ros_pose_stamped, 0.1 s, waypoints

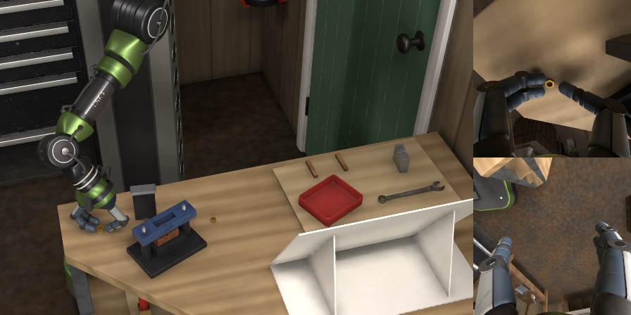R 661 -199 184, 0 0 -100, 100 0 0, 126, tips 0 -75 146, 12 74 147, -12 74 147. L 533 49 2, 0 0 -100, 19 98 0, 18, tips 0 18 130, 12 -17 130, -12 -17 131. Base. Camera 1667 448 1285, -74 -6 -67, -8 100 0
right_pose: {position: {x: 0.6611, y: -0.1988, z: 0.1840}, orientation: {x: -0.707, y: -0.707, z: 0.001, w: 0.001}}
right_gripper: {position: 0.1261}
right_thumb: {thumb_x: 0.0000, thumb_y: -0.0749, thumb_z: 0.1456}
right_index: {index_x: 0.0115, index_y: 0.0736, index_z: 0.1467}
right_middle: {middle_x: -0.0115, middle_y: 0.0736, middle_z: 0.1467}
left_pose: {position: {x: 0.5328, y: 0.0487, z: 0.0021}, orientation: {x: -0.097, y: -0.995, z: 0.001, w: 0.001}}
left_gripper: {position: 0.0177}
left_thumb: {thumb_x: 0.0000, thumb_y: 0.0179, thumb_z: 0.1295}
left_index: {index_x: 0.0115, index_y: -0.0170, index_z: 0.1304}
left_middle: {middle_x: -0.0115, middle_y: -0.0169, middle_z: 0.1308}
base: {forward: 0.0000, left: 0.0000, turn_left: 0.000}

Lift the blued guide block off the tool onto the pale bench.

right_pose: {position: {x: 0.6612, y: -0.1985, z: 0.1840}, orientation: {x: -0.707, y: -0.707, z: 0.001, w: 0.001}}
left_pose: {position: {x: 0.5350, y: 0.0552, z: 0.0481}, orientation: {x: -0.097, y: -0.995, z: 0.001, w: 0.001}}
left_gripper: {position: 0.0235}
left_thumb: {thumb_x: 0.0000, thumb_y: 0.0219, thumb_z: 0.1295}
left_index: {index_x: 0.0115, index_y: -0.0210, index_z: 0.1304}
left_middle: {middle_x: -0.0115, middle_y: -0.0209, middle_z: 0.1308}
base: {forward: -0.0002, left: 0.0002, turn_left: 0.000}
